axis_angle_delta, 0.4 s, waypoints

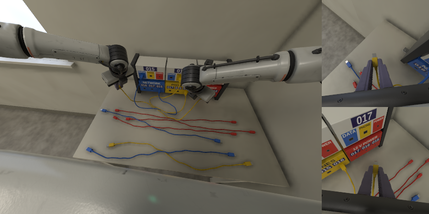R 543 -153 154, 45 -42 -79, -68 -73 0, 15. L 551 307 157, 32 40 -86, 78 -63 0, 15. Base. Camera 142 11 575, 58 8 -81, 14 -99 0

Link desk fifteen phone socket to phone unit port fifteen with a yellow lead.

right position: 2.3 6.4 5.1; rotation: 0.00 0.00 1.00 25.5; gripper: 0.9
left position: 1.2 -6.8 5.0; rotation: -0.02 0.01 -1.00 19.5; gripper: 0.9
base: 0.0 0.0 0.0
